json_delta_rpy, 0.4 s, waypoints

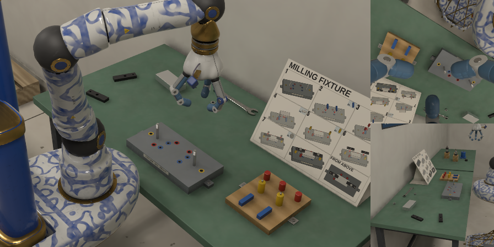R 242 -235 423, 0 0 -100, 0 100 0, 46, tips 0 -31 132, 27 16 132, -27 16 132. Base. Camera -569 -1007 1196, 56 57 -60, 73 -68 4

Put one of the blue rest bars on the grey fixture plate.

{"arm": {"position": {"x": -0.3, "y": 1.3, "z": -0.1}, "rotation": {"roll": -0.1, "pitch": 0.0, "yaw": 0.0}, "thumb": {"thumb_x": 0.0, "thumb_y": -0.2, "thumb_z": 0.0}, "index": {"index_x": 0.3, "index_y": 0.1, "index_z": 0.1}, "middle": {"middle_x": -0.3, "middle_y": 0.1, "middle_z": 0.1}}, "base": {"forward": 18.7, "left": -43.6, "turn_left": -0.6}}
